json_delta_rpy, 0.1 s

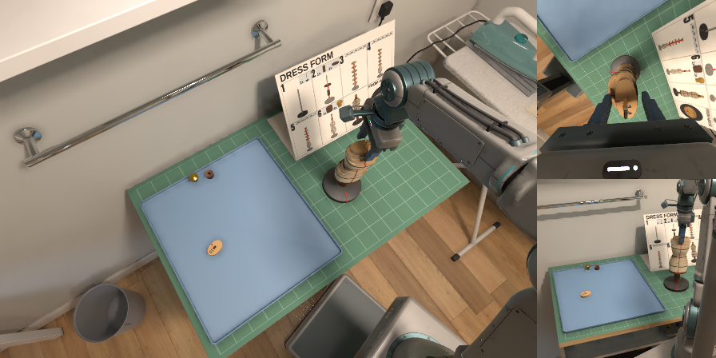R 492 -288 260, 1 0 -100, 79 -61 1, 52. Camera 432 135 893, 26 -29 -92, -74 -68 1

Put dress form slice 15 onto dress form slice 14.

{"arm": {"position": {"x": 0.1, "y": 0.0, "z": 10.7}}}
